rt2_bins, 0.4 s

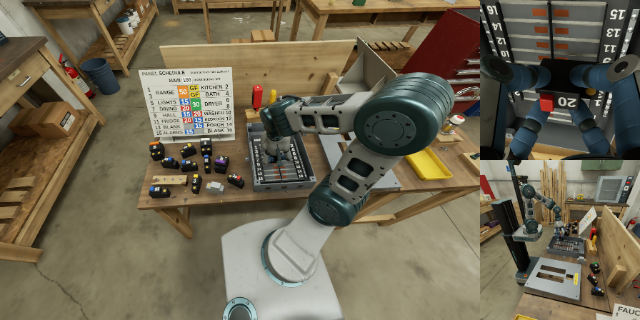R 429 -64 133, 17 -20 -96, 77 64 0, 34, tips 0 -26 156, 27 0 156, 0 27 156, -27 0 156. Base. Head -9 55. Camera 11 152 736, 56 -9 -82, -16 -99 0

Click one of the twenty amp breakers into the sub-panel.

0 126 128 99 130 131 126 225 128 128 128 128 127 128 128 128 128 128 127 128 128 128 128 128 128
